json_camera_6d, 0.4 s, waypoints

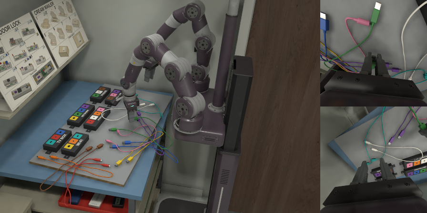R -63 -161 1974, -17 81 55, -48 42 -77, 36. L -153 64 1855, 2 84 54, -32 -50 80, 15. Base. Camera 1074, 6 -86 -51
{"right": {"position": [-0.063, -0.161, 1.974], "rotation": [0.862, 0.397, -0.317, -0.478, 0.423, -0.770], "gripper": 0.036}, "left": {"position": [-0.153, 0.064, 1.855], "rotation": [-0.949, 0.185, -0.255, -0.315, -0.505, 0.804], "gripper": 0.015}, "base": [0.000, 0.000, 0.000]}

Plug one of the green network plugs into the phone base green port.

{"right": {"position": [-0.070, -0.143, 1.949], "rotation": [0.717, 0.374, -0.588, -0.695, 0.327, -0.640], "gripper": 0.036}, "left": {"position": [-0.149, 0.047, 1.839], "rotation": [-0.825, 0.393, -0.406, -0.558, -0.449, 0.698], "gripper": 0.010}, "base": [0.000, 0.000, 0.000]}
